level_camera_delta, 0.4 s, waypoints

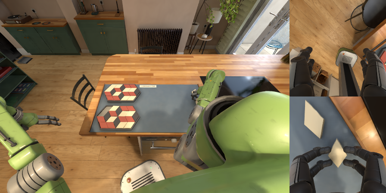R 419 678 474, 0 100 0, 81 0 -59, 27, tips 18 -22 130, 18 21 131, -18 20 131, -18 -21 131. L -545 558 197, 0 100 0, 75 0 67, 126, tips 18 74 147, 18 -74 147, -18 -74 147, -18 74 147. Base. Head -25 53. Camera 712, 0 80 61, 100 0 0

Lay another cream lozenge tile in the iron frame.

R354472478500510500485t500504498i500490496m500491495r500510495 L499500500500500500500 B500500500
